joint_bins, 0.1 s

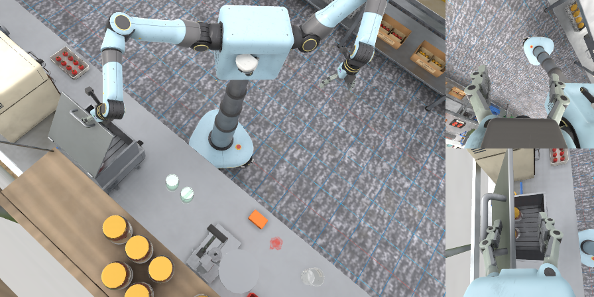R joints -15 112 90 80 -97 -39, 315 -708 444, -34 -53 -78, -70 70 -17, 69. L joints 16 147 130 -34 72 -158, 266 331 559, 0 0 -100, 0 -100 0, 104. Torso joints 626. Camera 994 -391 1718, -36 16 -92, 10 99 13

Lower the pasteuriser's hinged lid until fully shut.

129 119 142 115 115 141 210 128 128 128 128 128 128 255 128
